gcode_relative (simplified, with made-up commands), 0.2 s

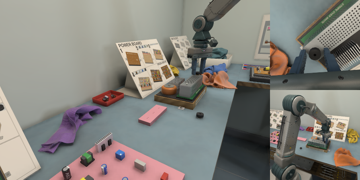R 497 -140 911, 0 0 -100, 59 81 0, 37. Base. Camera 309 660 1105, 56 -76 -35, -81 -58 -4

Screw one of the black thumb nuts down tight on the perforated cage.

G91 G1 X-0.2 Y-0.3 Z0.2 A0.0 B0.0 C25.0 S37.3
